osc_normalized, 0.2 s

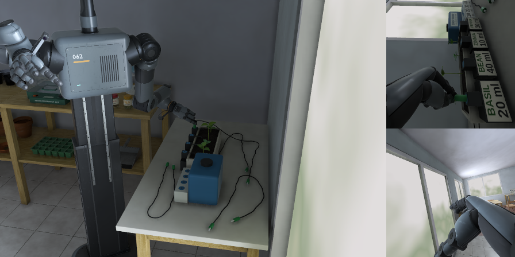R 504 -205 672, 72 50 -47, 69 -58 44, 96, tips 17 -13 122, 29 106 123, 6 107 125, -18 107 121. L -159 554 131, 21 79 -57, -96 4 -29, 0, tips 13 -45 123, 24 -52 125, 6 -44 64, -13 -42 57. Base. Camera 1576 -244 997, -82 37 -43, 41 91 1

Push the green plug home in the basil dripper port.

[0.000, 0.000, 0.000, 0.000, 0.000, 0.000, -1.00, 0.000, 0.000, 0.000, 0.000, 0.000, 0.000, 0.000, 0.000, 0.000, 0.000, 0.000, 0.000, -0.002, 0.004, 0.000, 0.000, 0.000, 0.000, 1.00, 0.003, 0.009, 0.001, -0.001, -0.009, 0.010, 0.000, -0.007, -0.005, 0.000, 0.000, 0.000, 0.000, 0.000, 0.001]
